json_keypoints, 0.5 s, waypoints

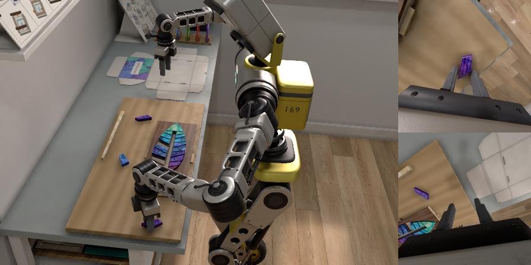R 389 -402 169, 0 0 -100, -29 -96 0, 45. L 355 331 41, 0 0 -100, -41 91 1, 32. Base. Camera 180 1257 1097, 3 -80 -60, -100 -6 3
{"right": {"points": [389.4, -402.3, 289.4, 398.9, -370.8, 169.5, 380.0, -433.3, 169.4]}, "left": {"points": [355.4, 330.6, 161.0, 344.2, 354.9, 41.1, 365.5, 307.5, 40.8]}, "base": [0.0, 0.0, 0.000]}

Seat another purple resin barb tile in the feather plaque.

{"right": {"points": [389.4, -402.1, 289.4, 398.8, -370.7, 169.5, 380.0, -433.1, 169.4]}, "left": {"points": [354.4, 329.9, 159.8, 345.9, 350.7, 40.0, 363.5, 311.5, 39.6]}, "base": [-0.1, 0.0, 0.000]}
